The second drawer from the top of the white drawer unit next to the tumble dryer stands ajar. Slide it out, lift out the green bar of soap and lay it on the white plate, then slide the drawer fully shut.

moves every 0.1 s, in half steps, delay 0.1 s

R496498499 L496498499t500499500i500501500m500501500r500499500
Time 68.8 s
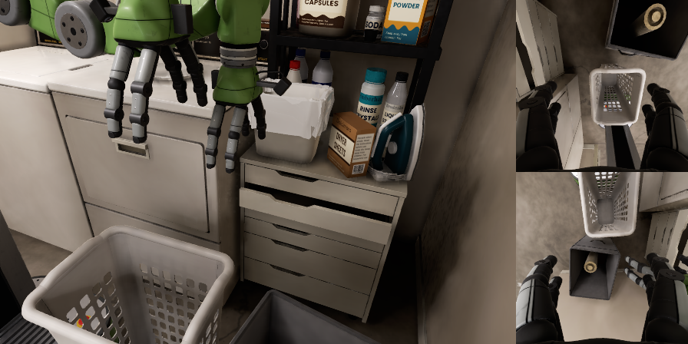C530 R468540358500600500537500593126t518426647i518574647m482574647r482426647e392494354 L493567387500600500463500407126t518574647i518426647m482426647r482574647e422521415

R495498496 L499496507501500498500t500494500i500506500m500506500r500494500
R494496495 L501496517503500497500t500488500i500512500m500512500r500488500
R494494492500502500500 L509494536504500495500t500489500i500512500m500511500r500488500
R495494488 L516492555506502492500t500491500i500511500m500511500r500489500
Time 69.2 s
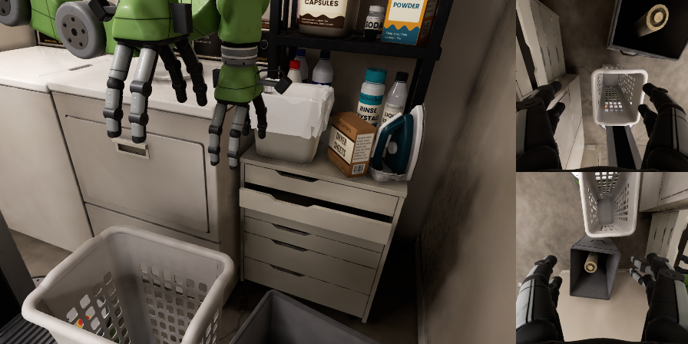C530 R468540357500600500537500593126t518426647i518574647m482574647r482426647e392494354 L493567390501600501463501407114t518565647i518435647m482435647r482565647e422522416

R494490482500504500500 L525490576509502489500t500494500i500511500m500511500r500489500
R492488478500504500500 L533490591512502486500t500495500i500511500m500511500r500489500
R492484472501506498500 L537488599513502485500t500495500i500511500m500511500r500489500
R490484468500506500500 L535488601513502485500t500493500i500511500m500511500r500489500
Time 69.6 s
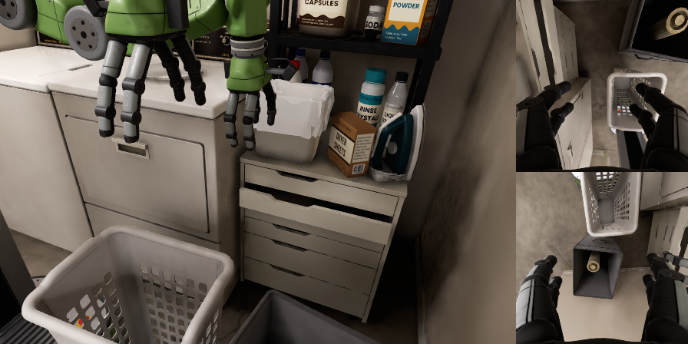C530 R467538353500600500540500592126t518426647i518574647m482574647r482426647e392493353 L500566407509599508462511408092t518556647i518449647m482448647r482551647e422524422

R490482463500506500500e504498480 L535488598513502485500t500492500i500511500m500511500r500489500e506502518
R491478458500508500500e505498478 L535488598513502485500t500491500i500505500m500504500r500495500e506504536
R491478455500508500500e504492477 L537488599513502485500t500491500i500505500m500505500r500495500e507504538
R491478455500508500500e501484477 L535490601513502485500t500491500m500504500e507504538
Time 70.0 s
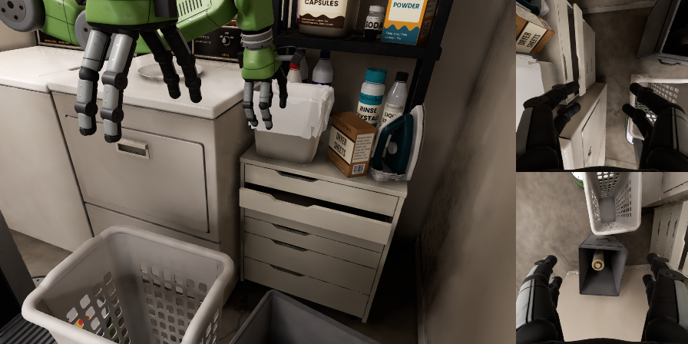C530 R466534345500600500545500589126t518426647i518574647m482574647r482426647e391492349 L509563428520597516463523410072t518546647i518459647m482458647r482541647e423525430

R491478458500508500500 L535490601513500485500t500500499i500506499m500506499r500494499e507502535
R491480461500508500500 L535488601513500485500t500488498i500523495m500524495r500477495
R492484467500506500500 L535488598513502485500t500499500i500502500m500502500r500498500
R490486471500506500500 L535488598514502483500t500498500i500494501m500495501r500506501
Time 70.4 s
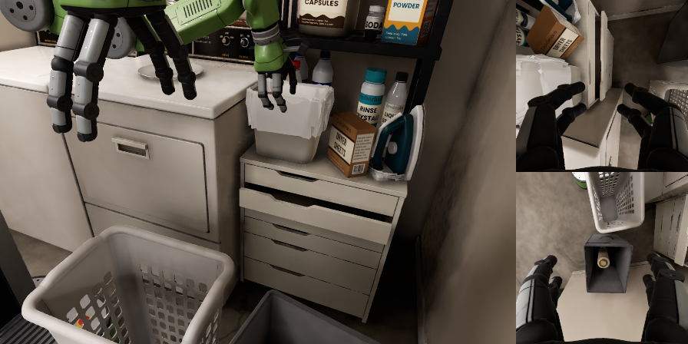C530 R466530337500600500550500587126t518426647i518574647m482574647r482426647e391489344 L517562450530592524465534413048t518537646i518472645m482473645r482528645e424526438

R491488477 L532490590513502485500m500488502
R493490481500504500500 L528490579510502488500
R494492485 L521490559509502489500i500498500r500502500
R495494490 L512494539506500492500
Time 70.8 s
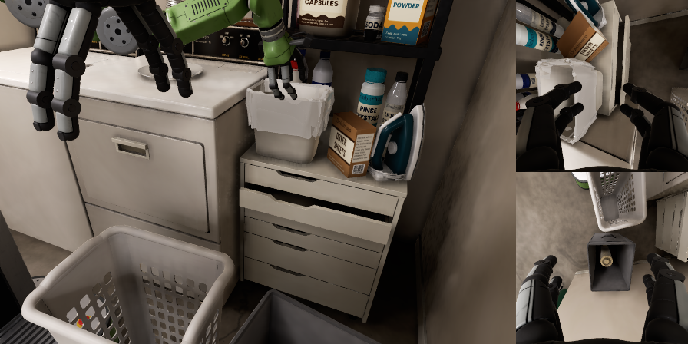C530 R465528332500600501553500585126t518426647i518574647m482574647r482426647e391487342 L525560469538587531467544417060t518538646i518462647m482463647r482538647e425525445

R495496493 L504496519504500495500
hold
hold
L497496497
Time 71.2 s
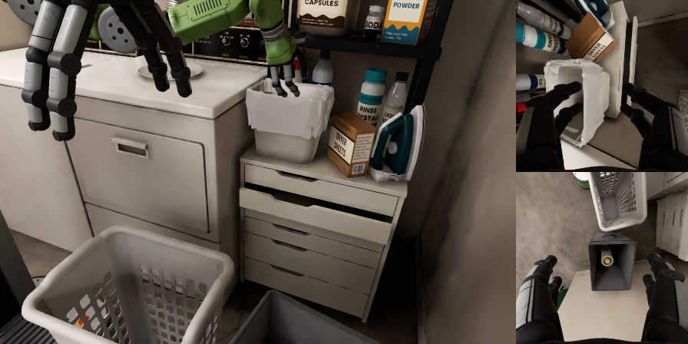C530 R465528331500600501553500585126t518426647i518574647m482574647r482426647e391486341 L526560473540585533468547418060t518538646i518462647m482462647r482538647e426525447

hold
hold
R494498500
R490498499 L494496498
hold
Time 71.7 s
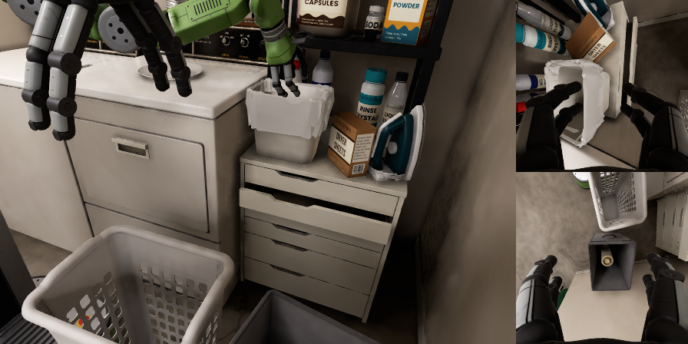C530 R465528331500600500552500585126t518426647i518574647m482574647r482426647e391486341 L527559473541585533468547418060t518538646i518462647m482462647r482538647e426525447

L494496498
hold
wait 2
R496500499 L496500499
R494506498 L496506499
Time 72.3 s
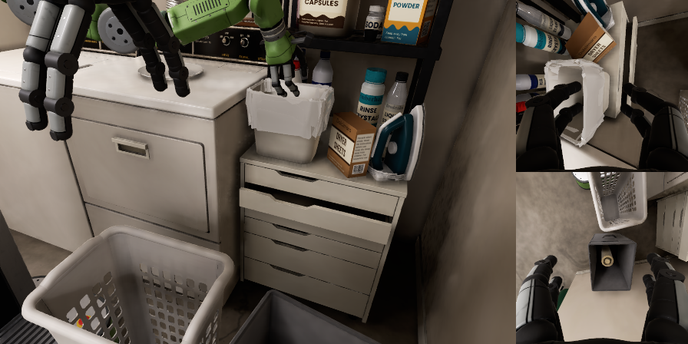C530 R464528331500600500552500585126t518426647i518574647m482574647r482426647e390487341 L526559472541585533468547418060t518538646i518462647m482462647r482538647e425525447

R494516498e503516500 L496514499e503514500
R496524499e503524500 L496520499e503524500
R496530499e504532501 L496528499e503530500
R497532500e504536501 L498532499e506534500
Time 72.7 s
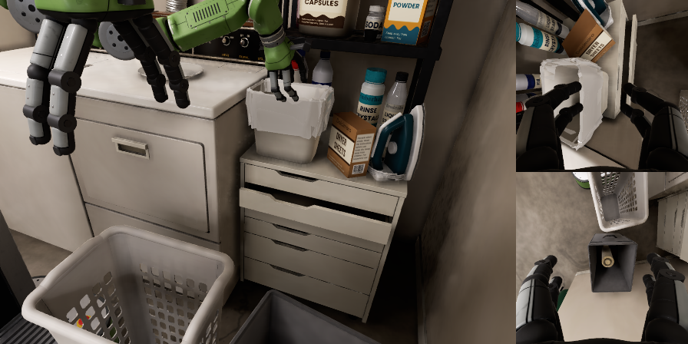C530 R464532331500600500553500585126t518426647i518574647m482574647r482426647e390490341 L526563472541585533468547418060t518538646i518462647m482462647r482538647e425528447

R494542500e503544500 L496542499e504542498
R494548500e503548500 L496544499e503544500
R496552499e503552500 L496550499e503544500
R496556499e503556500 L496554499e503546500
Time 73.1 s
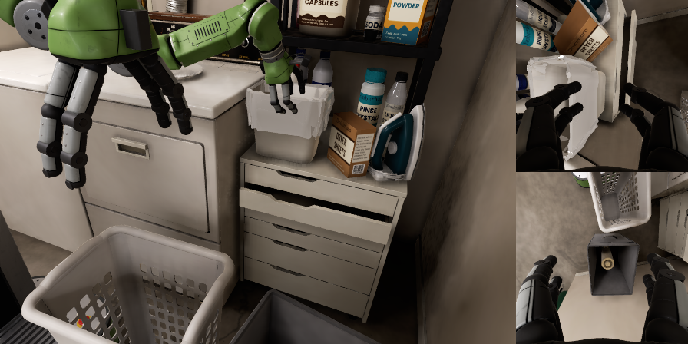C530 R464541331500600500553500585126t518426647i518574647m482574647r482426647e390499341 L526573472541585533468547418060t518538646i518462647m482462647r482538647e425537447

R496552499e503554500 L496550499e503546500
R496546499e503548500 L498544499e503544500
R496546499e503548500 L498544499e503542500
R496542499e503544500 L496540499e503540500
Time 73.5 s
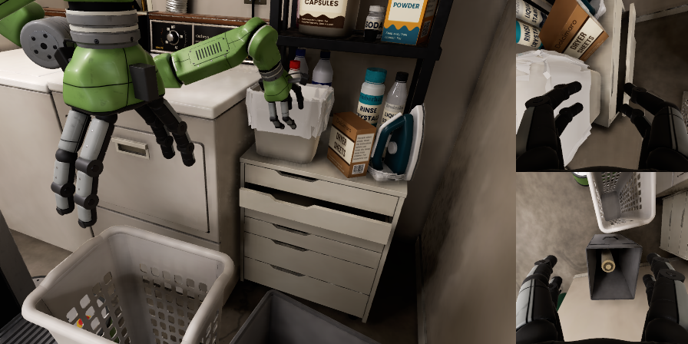C530 R464553331500600500552500585126t518426647i518574647m482574647r482426647e390510341 L526584472541585533468547418060t518538646i518462647m482462647r482538647e425548447

R496540499e503542500 L496540499e503538500
R496538499e503540500 L497538500e503538500
R496542499e503544500 L496540499e503540500
R496540499e503544500 L496538499e503540500
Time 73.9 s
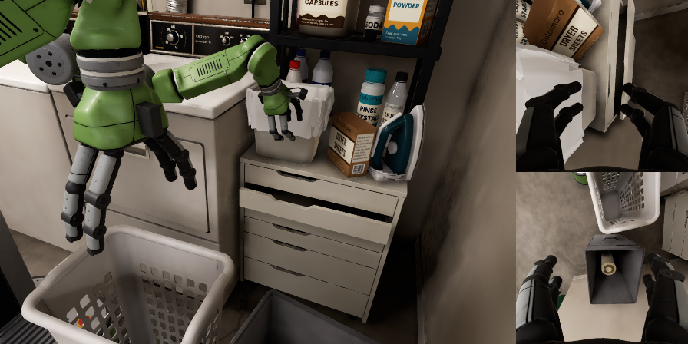C530 R464562331500600500552500585126t518426647i518574647m482574647r482426647e390519341 L526593472541585533468547418060t518538646i518462647m482462647r482538647e425557447

R496542499e503546500 L496542499e503540500
R496542499e503544500 L498540499e503538500
R496544499e503544500 L498542499e503540500
R496542499e503544500 L497540500e503540500
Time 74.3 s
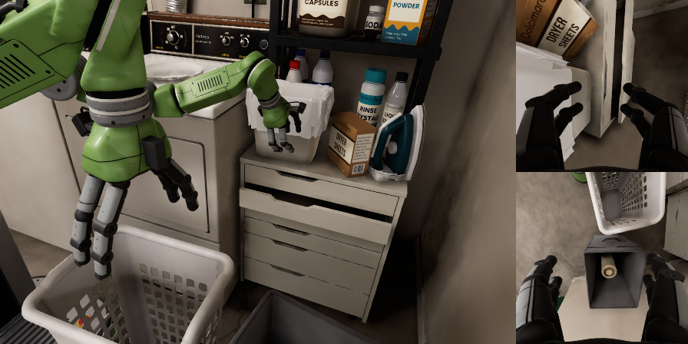C530 R464571331500600500553500585126t518426647i518574647m482574647r482426647e390529341 L526602472541585533468547418060t518538646i518462647m482462647r482538647e425566447

R496540499e503542500 L496540499e503540500
R496540499e503542500 L496540499e503540500
R496542499e503544500 L496540499e503540500
R496540499e503542500 L497538500e503538500
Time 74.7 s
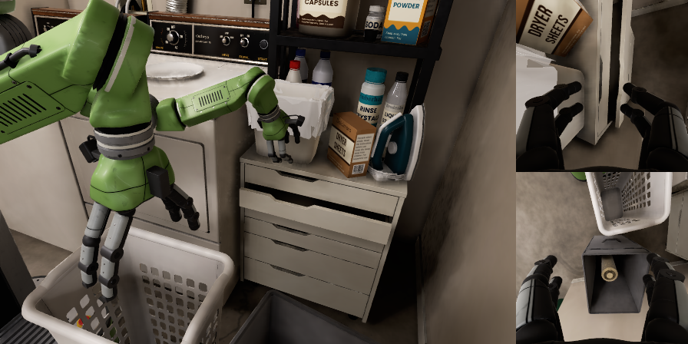C530 R464580331500600500553500585126t518426647i518574647m482574647r482426647e390538341 L526612472541585533468547418060t518538646i518462647m482462647r482538647e425575447

R496542499e503544500 L498540499e503538500
R496540499e503542500 L497540497e503540500
R496542499e503544500 L496540499e503540500
R497538500e503540500 L497538500e503538500
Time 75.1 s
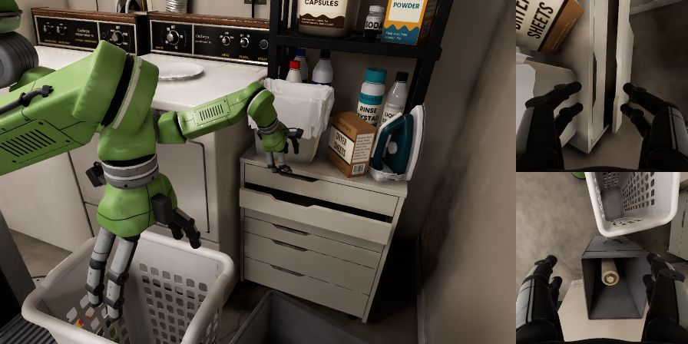C530 R464589331500600500553500585126t518426647i518574647m482574647r482426647e390547341 L526621472541585533468547418060t518538646i518462647m482462647r482538647e425584447

R497540500e504542501 L497540500e503538500
R497540500e503542500 L498540499e503538500
R496542499e503544500 L496540499e503540500
R496540499e503542500 L496538499e503540500
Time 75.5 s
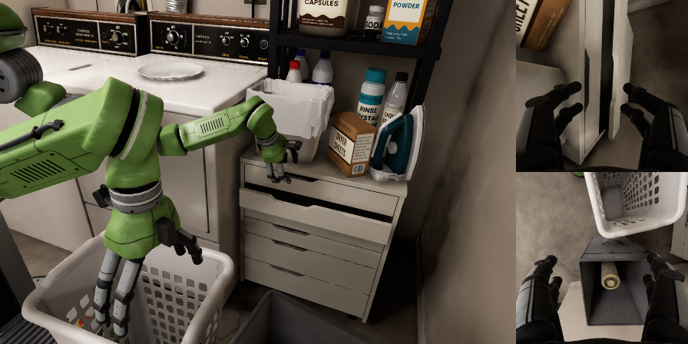C530 R464598331500600500552500585126t518426647i518574647m482574647r482426647e390556341 L526630472541585533468547418060t518538646i518462647m482462647r482538647e425593447

R496540499e503542500 L497538500e503538500
R496540499e503542500 L498540499e503538500
R496540499e503542500 L498538499e503538500
R496542499e503544500 L497540497e501540498
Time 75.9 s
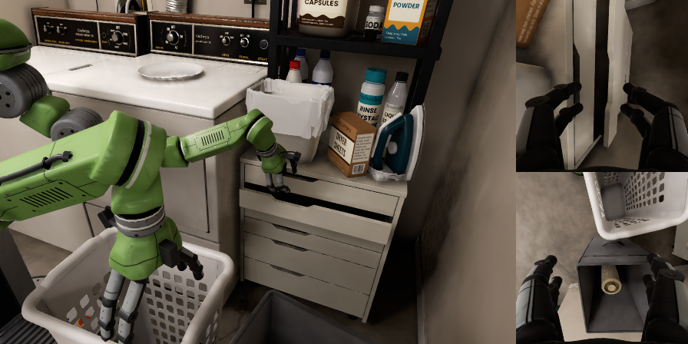C530 R464607331500600500552500585126t518426647i518574647m482574647r482426647e390565341 L526639472541585533468547418060t518538646i518462647m482462647r482538647e425602447

R497540500e503542500 L496538499e503540500
R497540500e503542500 L497538500e503540500
R497536500e503540500 L497536500e503538500
R496532499e503536500 L497532500e503536500
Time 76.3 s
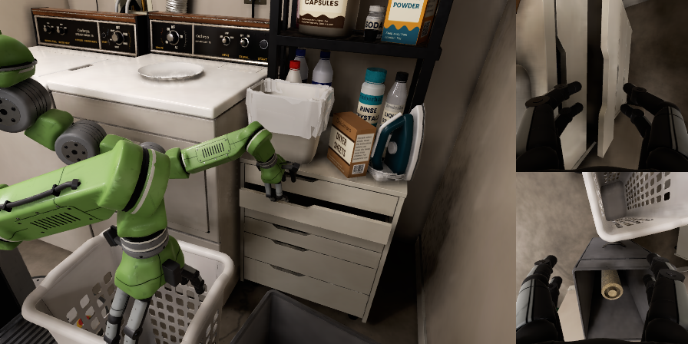C530 R464616331500600500553500585126t518426647i518574647m482574647r482426647e390573341 L526647472541585533468547418060t518538646i518462647m482462647r482538647e425611447

R497524497e503526500 L498522499e503530500
R497518497 L498514499e503520500
R496510499 L497508497
hold
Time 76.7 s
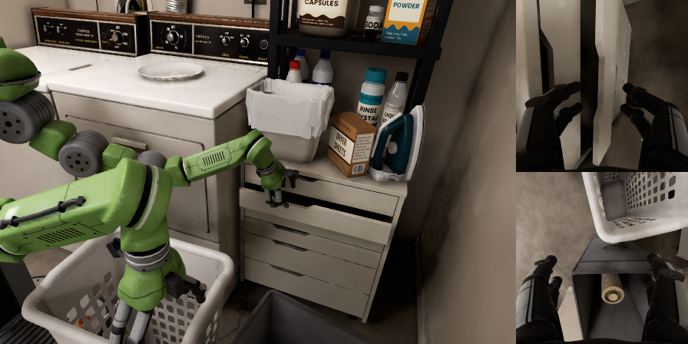C530 R464621331500600500553500585126t518426647i518574647m482574647r482426647e390579341 L526652472541585533468547418060t518538646i518462647m482462647r482538647e426618447

hold
hold
L497500500
L500506503
L505516507498502499500
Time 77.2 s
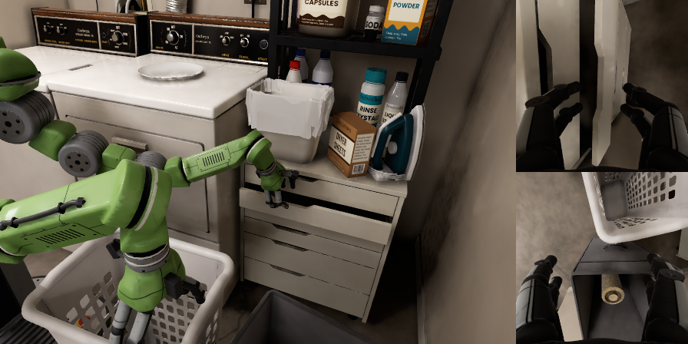C530 R464621331500600500553500585126t518426647i518574647m482574647r482426647e390580341 L526653472541585533468547418060t518538646i518462647m482462647r482538647e426618447

R497500500 L512532510
L518546515500502497500
L518554515498504496500
L516554516
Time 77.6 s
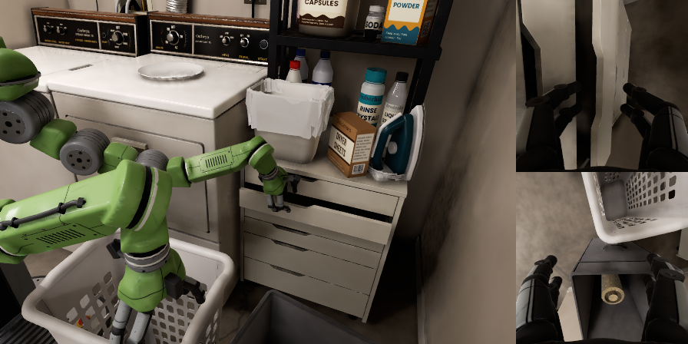C530 R464621331500600500553500585126t518426647i518574647m482574647r482426647e390580341 L529659475541585532468547418060t518538646i518462647m482462647r482538647e426618449

L509550511500502497500
L503542505
L498536499
L495526496
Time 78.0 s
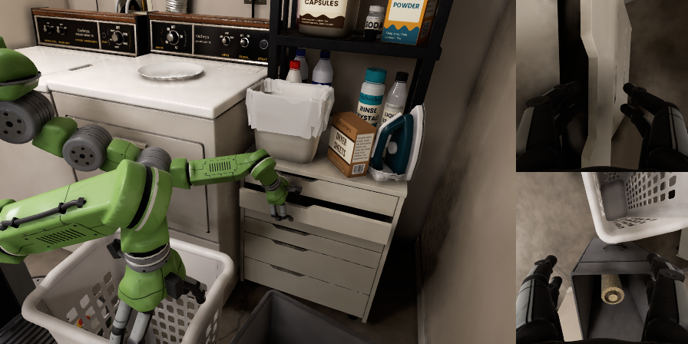C530 R464621331500600500553500585126t518426647i518574647m482574647r482426647e390580341 L532671477543585531467547418060t518538646i518462647m482462647r482538647e427616450

L493516489
L490508484
L486500473499500502500
L482496459496500505500i500504500
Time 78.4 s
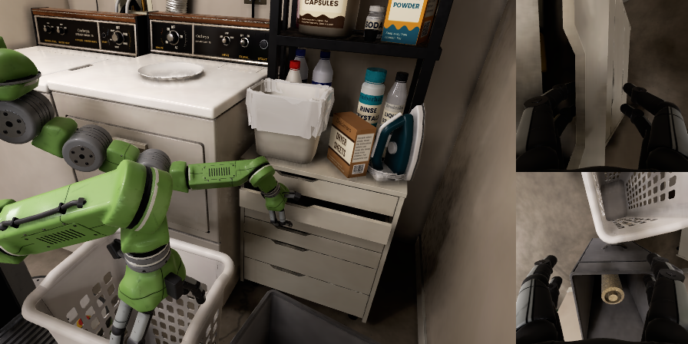C530 R464621331500600500552500585126t518426647i518574647m482574647r482426647e390580341 L531675475543585531467547418064t518538646i518458647m482462647r482538647e427618449

L478494439495498506500i500507500
L472494424494498508500i500508500
L467494412491498511500i500509499
L467492409491498511500i500510499m500503500
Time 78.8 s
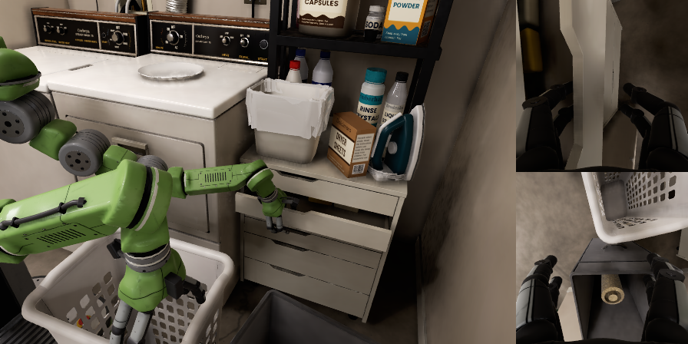C530 R464621331500600500552500585126t518426647i518574647m482574647r482426647e390580341 L527675465540587528467543416065t518538646i518457647m482460647r482538647e425621445

L468492408491498511500i500510499
L467494409492500512500i500510499
L468492408492500512500m500501500
L467492406491498511500i500509499
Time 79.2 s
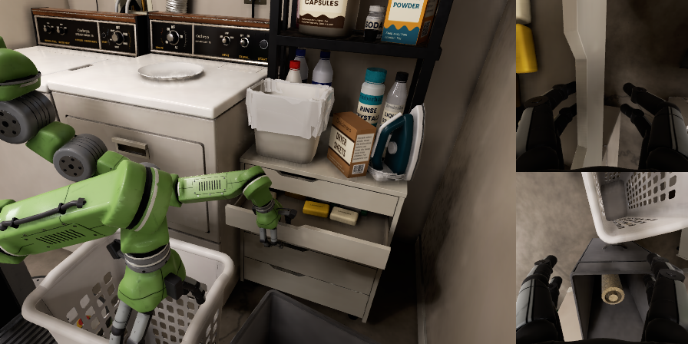C530 R464621331500600500553500585126t518426647i518574647m482574647r482426647e390580341 L521674446533592523465535413062t518538646i518460647m482462647r482538647e423623437

L467492406491498511500
L467492409491498511500
L469492413491498511500i500508499
L471492420491500511500
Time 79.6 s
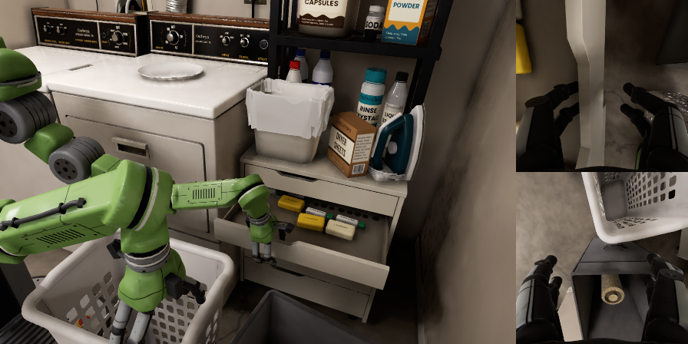C530 R464621331500600500553500585126t518426647i518574647m482574647r482426647e390580341 L514673427526595518464527411060t518538646i518462646m482462647r482538647e423622430

L476494435495500509500
L480494452495500506500
L488494471
L493496484497500503500i500504500
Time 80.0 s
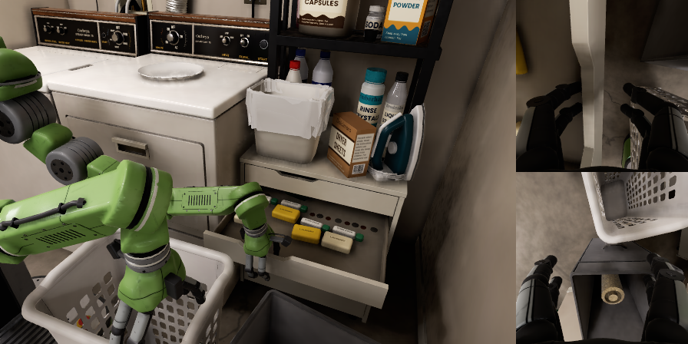C530 R464621331500600500553500585126t518426647i518574647m482574647r482426647e390580341 L510672414520597514463521409057t518538646i518465646m482462647r482538647e423620424

Li500503500
L495498496i500502500
hold
Li500502500
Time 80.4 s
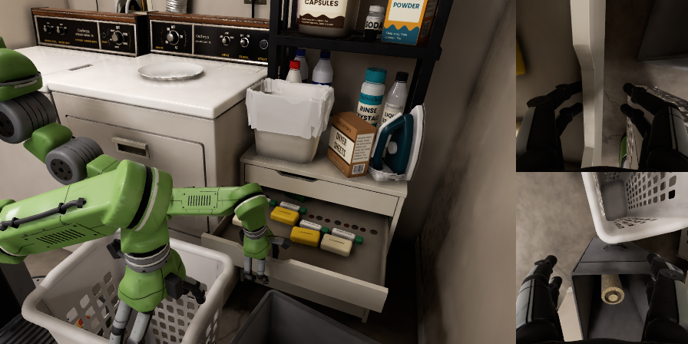C530 R464621331500600500552500585126t518426647i518574647m482574647r482426647e390580341 L509672412518597513463519409058t518538646i518464647m482462647r482538647e423619424

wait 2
R497496497 L495498496i500502500
R497494497e506504500 L494498492i500502499
R497492500e506506500 L492498491i500502499
R497490500e506502500 L492498491
